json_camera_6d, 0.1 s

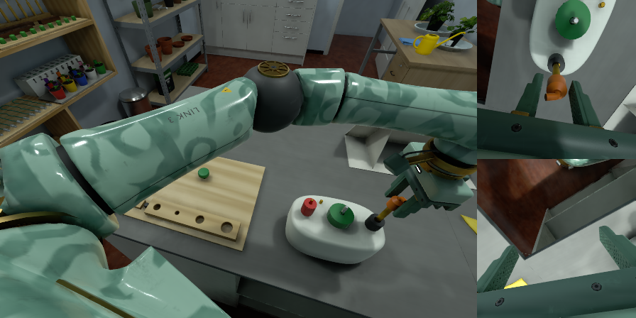R 369 319 262, 0 68 73, -82 -42 39, 110. L 328 90 422, 0 67 74, 13 -74 66, 36. Base. Head 35 47. Camera 598, 0 -68 -74
{"right": {"position": [0.369, 0.319, 0.262], "rotation": [-0.572, 0.602, -0.557, -0.820, -0.420, 0.388], "gripper": 0.110}, "left": {"position": [0.328, 0.090, 0.422], "rotation": [-0.992, -0.096, 0.081, 0.126, -0.737, 0.664], "gripper": 0.036}, "base": [0.000, 0.000, 0.000], "head": [0.610, 0.826]}

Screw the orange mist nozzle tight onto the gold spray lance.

{"right": {"position": [0.369, 0.319, 0.262], "rotation": [-0.572, 0.603, -0.556, -0.820, -0.420, 0.388], "gripper": 0.110}, "left": {"position": [0.327, 0.090, 0.422], "rotation": [-0.941, 0.245, -0.234, -0.338, -0.699, 0.630], "gripper": 0.036}, "base": [0.000, 0.000, 0.000], "head": [0.610, 0.825]}
